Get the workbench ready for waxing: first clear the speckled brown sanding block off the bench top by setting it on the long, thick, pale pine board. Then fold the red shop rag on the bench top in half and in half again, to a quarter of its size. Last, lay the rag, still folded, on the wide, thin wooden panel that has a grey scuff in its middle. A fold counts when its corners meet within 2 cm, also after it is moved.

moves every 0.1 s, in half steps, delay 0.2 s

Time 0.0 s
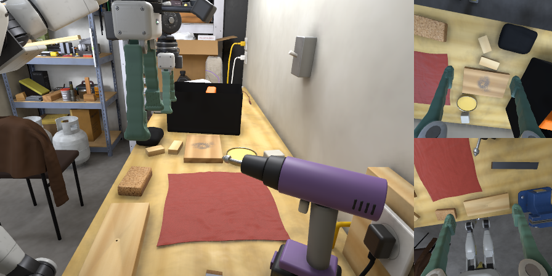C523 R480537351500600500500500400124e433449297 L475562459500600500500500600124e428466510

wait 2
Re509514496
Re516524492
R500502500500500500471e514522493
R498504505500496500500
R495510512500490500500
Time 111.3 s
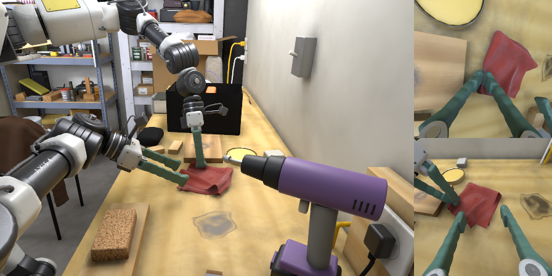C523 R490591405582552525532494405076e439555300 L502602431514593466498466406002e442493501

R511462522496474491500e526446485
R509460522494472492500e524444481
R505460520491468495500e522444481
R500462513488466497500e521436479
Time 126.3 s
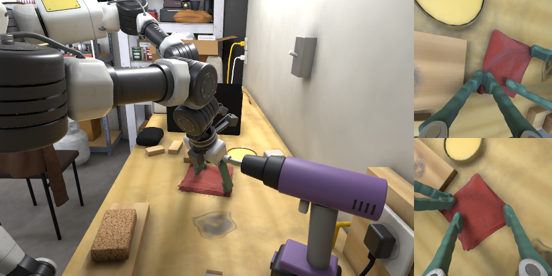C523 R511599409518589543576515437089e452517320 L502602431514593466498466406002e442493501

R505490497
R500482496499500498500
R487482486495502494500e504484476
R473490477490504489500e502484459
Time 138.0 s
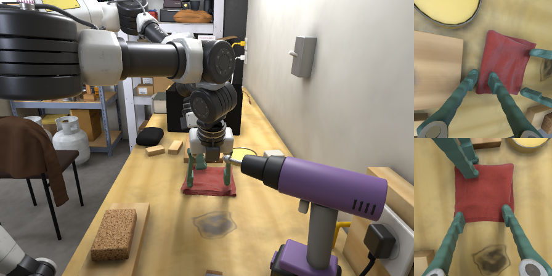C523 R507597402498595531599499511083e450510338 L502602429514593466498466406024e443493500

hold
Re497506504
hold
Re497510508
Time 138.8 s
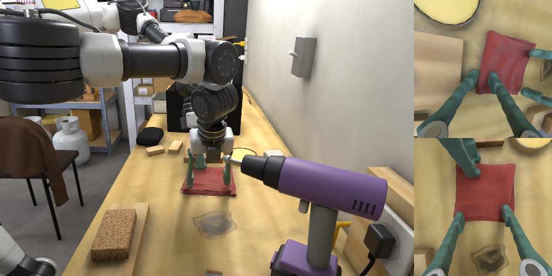C523 R507598402498595531599498512083e449512339 L502602429514593466498466406024e443493500

R500522500500498500500
R500514500
R500506500500500500506
hold
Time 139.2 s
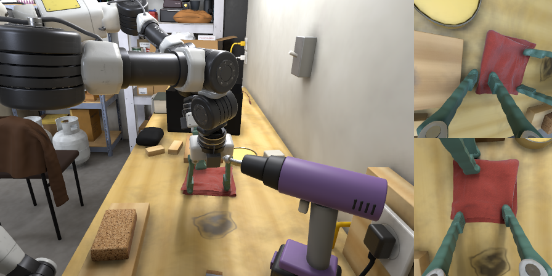C523 R507602402498595531599498513083e449514341 L503602429514593466498466406024e443493500

hold
hold
hold
hold
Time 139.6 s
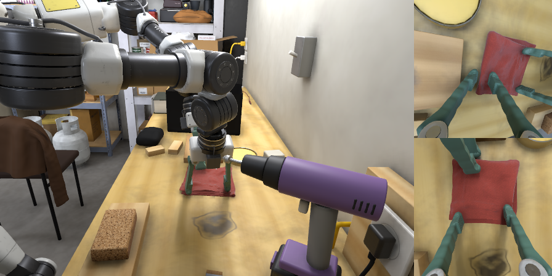C523 R507602402497595531599499513089e449514342 L502602429514593466498466406024e443493500

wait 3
R500504500500500500507
hold
R500504500500500500513
hold
hold
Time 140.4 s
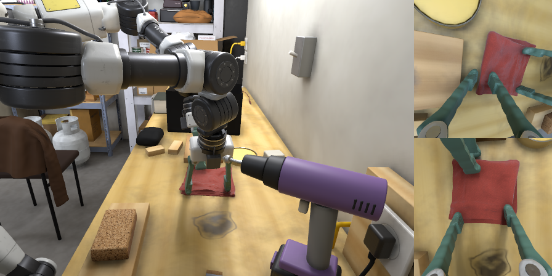C523 R507602402497595531599499513101e448514342 L502602429514593466498466406024e443493500

hold
R503490501
R501480502501500497490
R500480500501500497490
R500486496500500500460
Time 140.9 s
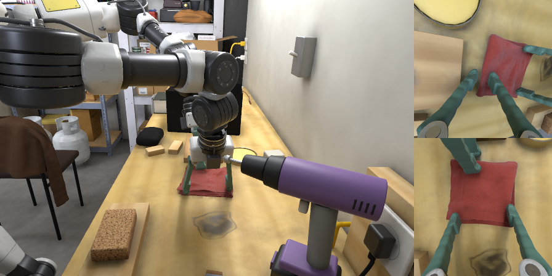C523 R507601402497595531599499513102e449513340 L503602429514593466498466406024e443493500

R503494492504500498500
R505498487505498496500e511502441
R502500486e508496456
R500500496502500499500e503498483
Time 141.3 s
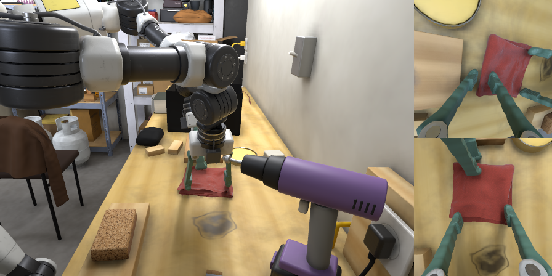C523 R507599401499595532599497513090e451513333 L502602430514593466498466406024e443493500

hold
hold
R500500500
hold
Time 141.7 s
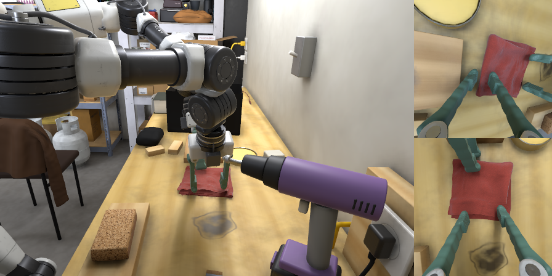C523 R508598399500594533599496514062e451512330 L503602429514593466498466406024e443493500

hold
hold
hold
R499508503
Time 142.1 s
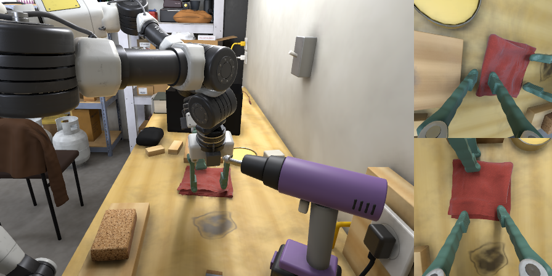C523 R508598399500594533599496514062e451512330 L503602429514593466498466406024e443493500

R497516504499502503500
R497520504
R499520503
R500512500
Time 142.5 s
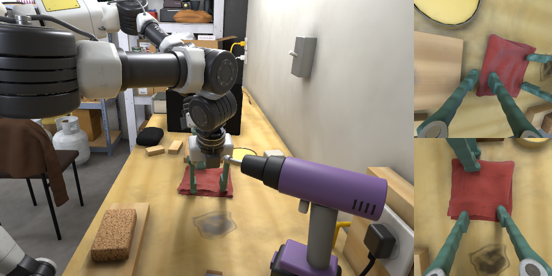C523 R507601400499595533599497513062e451514333 L503602429514593466498466406024e443493500

R500506500499500498506
R500506500
hold
R500506500500500500500
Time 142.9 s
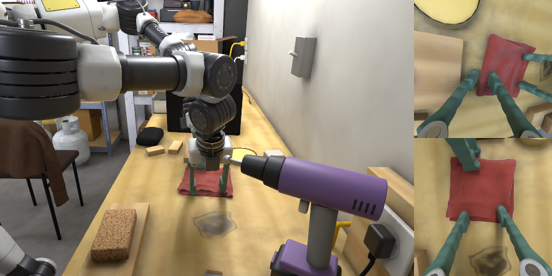C523 R507602400499595532599497513067e451514333 L502602429514593466498466406024e443493500

R500506500500500500508
hold
hold
hold
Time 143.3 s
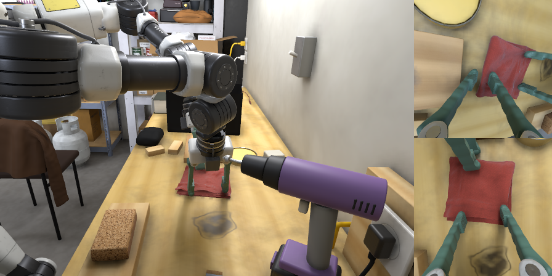C523 R507602400499595532599497513076e451514333 L502602429514593466498466406024e443493500

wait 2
R500494500499504498500 L500488500
R500482500498508496500 L504476498
R506474499500514496500 L522474491504508503500
R513474498500520496490 L541482484507514505476
R516486497498524496460 L556494477508518507500e533494408
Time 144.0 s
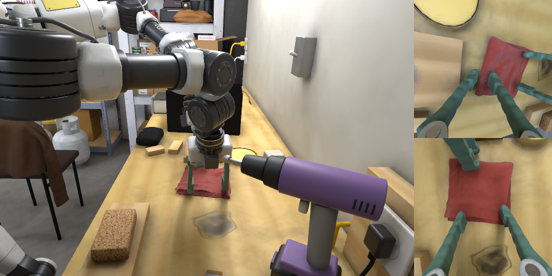C523 R507599400502595531600496508076e451513329 L503599429514593466497467406024e443491498

R519496497498526496460 L560502477508520507500e536498391
R521500498500526496460 L551512482507516505500e529518404
R524498499502528495466 L534522488505510502500e518534436
R524500499502530495500 L515530495e510538471
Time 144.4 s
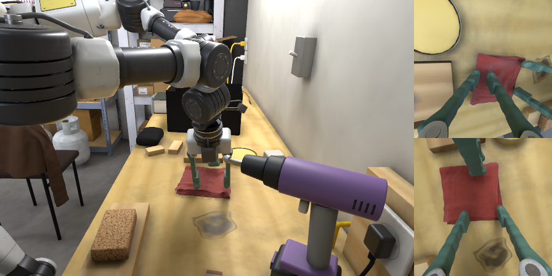C523 R511597400510595530599493490049e452514327 L515597425504595471486471405002e450492477

R523498498502530495500 L506524499
R521498498505528496500 L501518502500500500500
R520500499505526496500
R515502499503520496500
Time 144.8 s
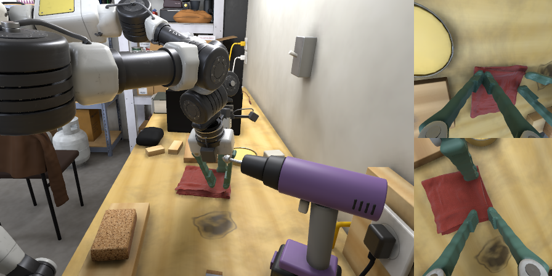C523 R516596399520594528594489467022e452516324 L519603423502596472483473405000e452498472

R509500500501512497500
R506498499501506497500
R503500501
hold
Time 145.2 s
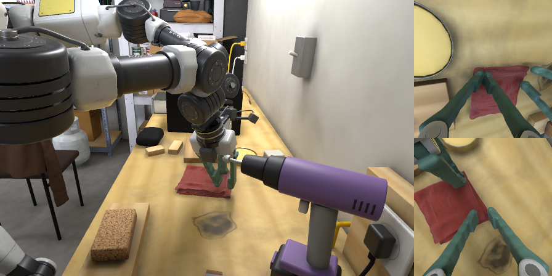C523 R519596399526593527589488455022e452517324 L518603423502596472483473405000e452498472

hold
hold
R500502500498498501500
R497504499497494499500
